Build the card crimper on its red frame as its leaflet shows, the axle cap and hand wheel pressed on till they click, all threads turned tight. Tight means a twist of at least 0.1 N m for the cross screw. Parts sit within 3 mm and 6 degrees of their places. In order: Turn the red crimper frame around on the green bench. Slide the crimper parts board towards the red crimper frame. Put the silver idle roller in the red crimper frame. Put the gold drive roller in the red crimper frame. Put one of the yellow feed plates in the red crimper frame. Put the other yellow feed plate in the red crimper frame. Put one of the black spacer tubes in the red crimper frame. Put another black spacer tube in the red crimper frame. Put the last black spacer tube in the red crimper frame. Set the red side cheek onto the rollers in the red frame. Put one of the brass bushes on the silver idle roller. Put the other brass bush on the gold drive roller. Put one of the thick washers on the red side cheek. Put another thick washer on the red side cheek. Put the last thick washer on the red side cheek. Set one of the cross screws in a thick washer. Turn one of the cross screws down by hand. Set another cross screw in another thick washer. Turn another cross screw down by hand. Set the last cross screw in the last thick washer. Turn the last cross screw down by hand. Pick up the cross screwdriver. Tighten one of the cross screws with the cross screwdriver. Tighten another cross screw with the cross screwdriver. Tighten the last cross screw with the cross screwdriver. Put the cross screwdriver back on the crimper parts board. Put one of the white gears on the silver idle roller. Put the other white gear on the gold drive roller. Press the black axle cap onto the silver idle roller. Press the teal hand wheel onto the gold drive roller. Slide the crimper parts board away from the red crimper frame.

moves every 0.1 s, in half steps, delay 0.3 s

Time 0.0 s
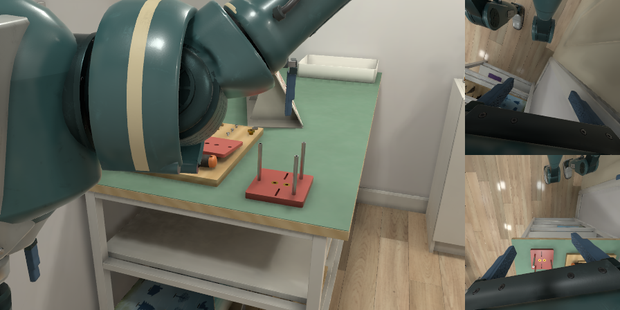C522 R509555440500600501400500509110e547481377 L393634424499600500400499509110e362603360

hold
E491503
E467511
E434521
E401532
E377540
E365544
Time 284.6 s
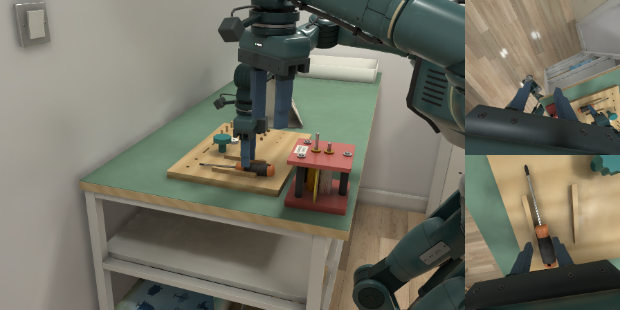C522 R509612513500600500532500595040e560535563 L514551412500600500445500584046e568517364

R498510486498516501500
R499514489
R501516493
R500520496498500501475
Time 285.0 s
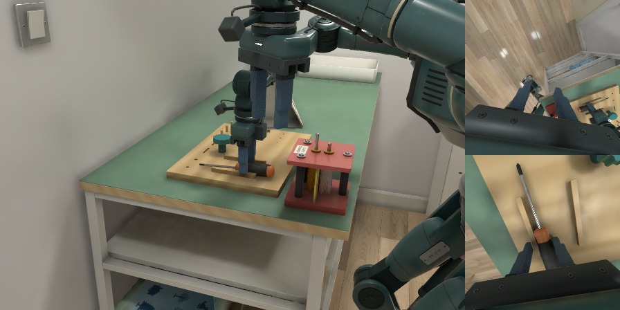C522 R508615512500600500541500591041e560537562 L514551412500600500445500584046e568517364

hold
R501520493
hold
hold
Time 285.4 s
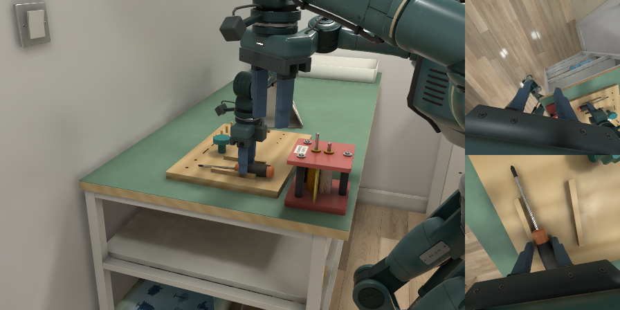C522 R508616512499600500542501591031e559538561 L514551412500600500445500584046e568517364

hold
R497502499
hold
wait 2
R500500500500500500500
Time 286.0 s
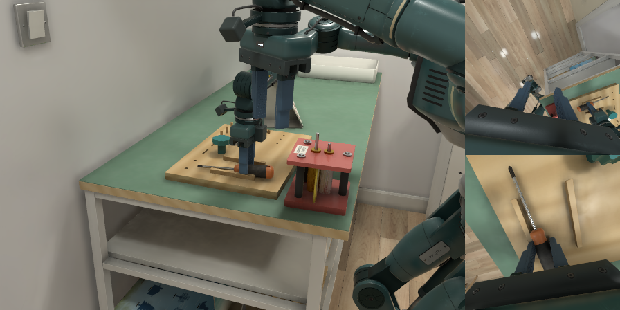C522 R508616512500600499542501591029e559538561 L514551412500600500445500584046e568517364

hold
hold
hold
hold
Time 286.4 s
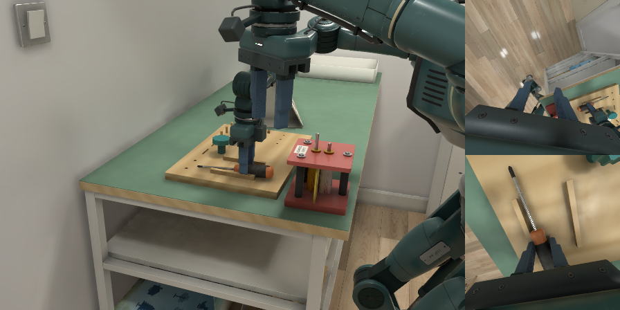C522 R508616512500600500542500591029e559538561 L514551412500600500445500584046e568517364

R500500500500500500511
hold
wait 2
R499488498
R501464497
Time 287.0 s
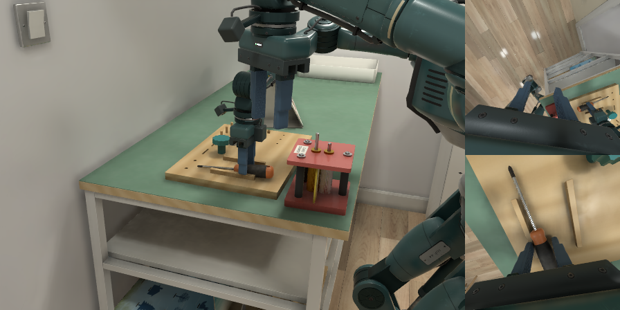C522 R508616512500600500542500591040e559538561 L514551412500600500445500584046e568517364

R504448500500496500500
R506448508500490500500
R504468514500486500500
R504498514500486500500
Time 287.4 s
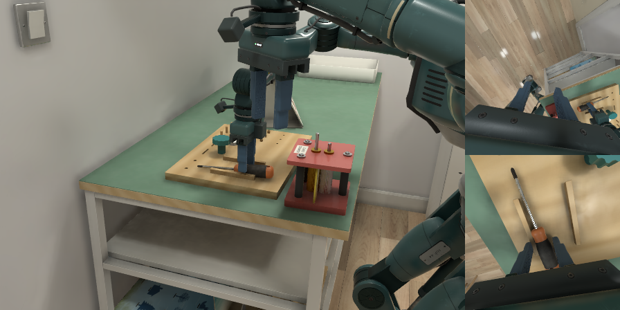C522 R508612511500600499542501591040e560536562 L514551412500600500445500584046e568517364

R502514510499490498500
R503514505
R501508502
hold
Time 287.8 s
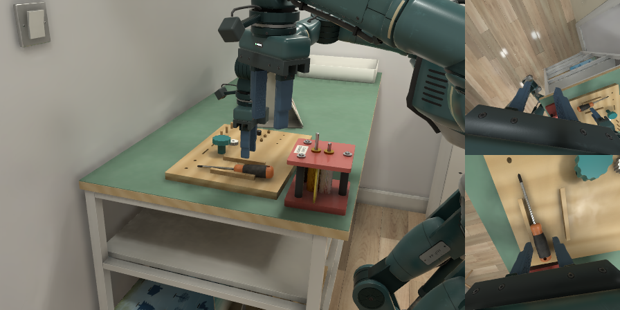C522 R509606514499600499534501594040e561532565 L514551412500600500445500584046e568517364

hold
hold
R494514483501496502500
R489528467501494502500
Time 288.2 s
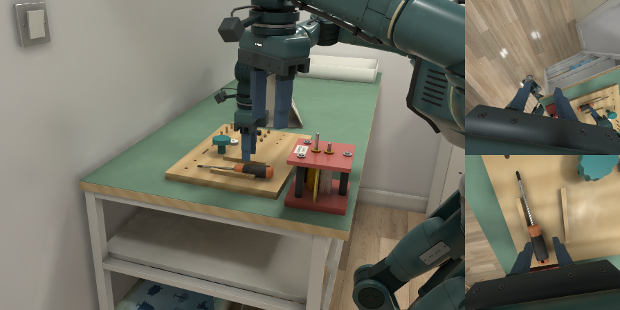C522 R510608514500600499532501595040e561534565 L514551412500600500445500584046e568517364

R493536475
R496534491500502500500
R497522495500512500500
R497512484498520501500
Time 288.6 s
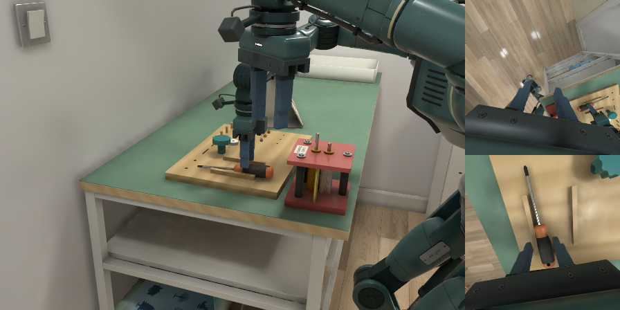C522 R508611510500600500529500596040e560536562 L514551412500600500445500584046e568517364

R498514481497516499500
R500520487
R501524493
R500528491496500502474
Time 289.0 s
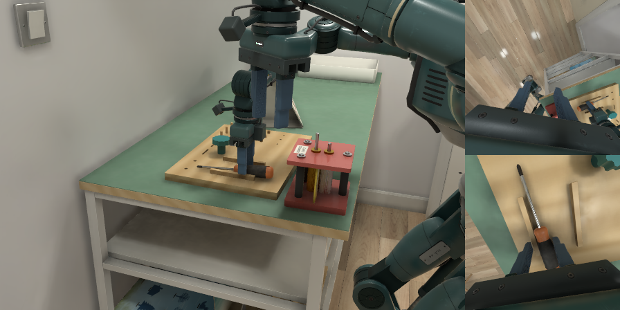C522 R508614509500600501538499592041e559538559 L514551412500600500445500584046e568517364

hold
hold
hold
hold
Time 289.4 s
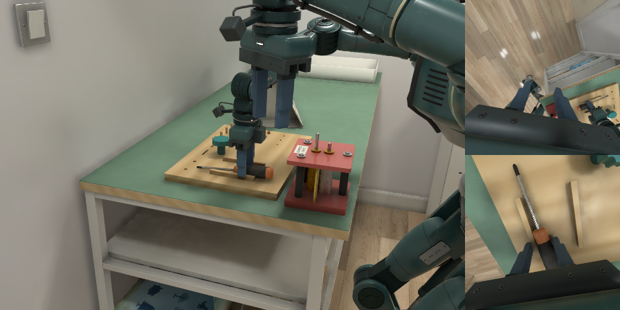C522 R508616509500600501540499592038e558539558 L514551412500600500445500584046e568517364

hold
hold
hold
R497502499500500500500
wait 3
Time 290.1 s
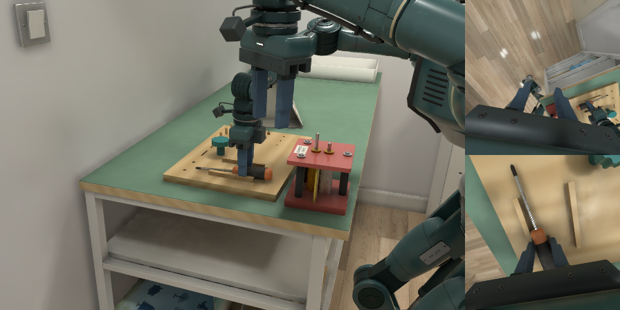C522 R508616509500600500539500592031e558539559 L514551412500600500445500584046e568517364

R500500500500500500500
hold
hold
hold
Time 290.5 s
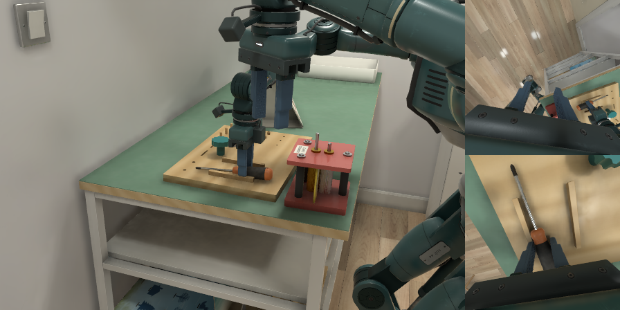C522 R508616509500600500539500592030e558539558 L514551412500600500445500584046e568517364

R500500500500500500510
hold
hold
hold
R500494500
